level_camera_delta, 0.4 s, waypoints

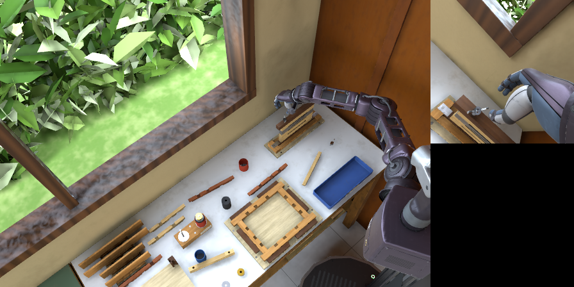R 148 1355 996, 0 100 0, -70 0 72, 39, tips 13 14 104, 20 66 106, 5 66 106, -8 34 55, -18 33 50. Base. Camera 2397, -9 85 53, 99 10 0

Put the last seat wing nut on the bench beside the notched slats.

R507497482500465500494t500504499i500497499m500496499r500500501l500500500 B500500500
